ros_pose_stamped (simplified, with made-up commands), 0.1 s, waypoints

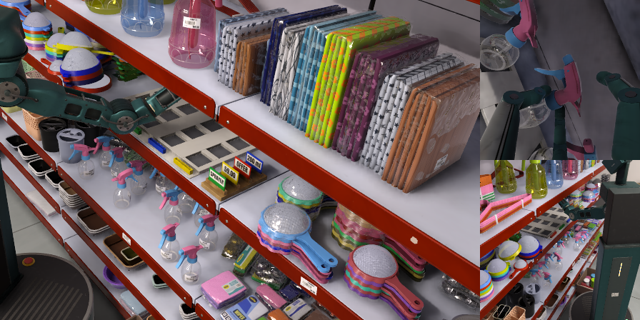R 490 562 500, 17 96 -24, 88 -4 48, 66, tips 0 -26 153, 63 37 152, -22 13 154. Base. Camera 939 -1126 1315, -14 82 -56, 96 25 12
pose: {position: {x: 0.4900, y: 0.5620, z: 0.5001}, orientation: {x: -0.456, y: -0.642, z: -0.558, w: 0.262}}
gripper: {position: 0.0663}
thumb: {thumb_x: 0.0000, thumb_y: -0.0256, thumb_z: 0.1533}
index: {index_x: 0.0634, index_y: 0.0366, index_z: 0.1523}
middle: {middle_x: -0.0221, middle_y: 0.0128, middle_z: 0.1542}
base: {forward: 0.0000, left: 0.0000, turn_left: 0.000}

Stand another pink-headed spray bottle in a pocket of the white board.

pose: {position: {x: 0.4906, y: 0.5679, z: 0.4972}, orientation: {x: -0.455, y: -0.643, z: -0.558, w: 0.262}}
gripper: {position: 0.0519}
thumb: {thumb_x: 0.0000, thumb_y: -0.0226, thumb_z: 0.1528}
index: {index_x: 0.0640, index_y: 0.0364, index_z: 0.1524}
middle: {middle_x: -0.0178, middle_y: 0.0101, middle_z: 0.1526}
base: {forward: 0.0003, left: 0.0000, turn_left: 0.000}
